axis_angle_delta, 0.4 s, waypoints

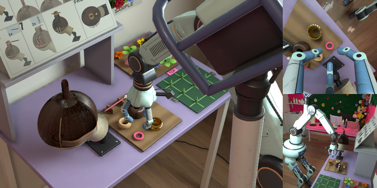R 463 61 100, -1 1 -100, -41 91 1, 46, tips 0 -31 147, 27 16 147, -27 16 147. Base. Camera -351 687 1158, 58 -45 -68, -57 -82 5

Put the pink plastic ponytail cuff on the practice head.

position: 0.0 0.2 -1.3; rotation: -0.22 -0.33 0.92 1.6; gripper: 4.7; thumb: 0.0 0.0 0.0; index: 0.0 0.0 0.0; middle: 0.0 0.0 0.0
base: 0.0 0.0 0.0
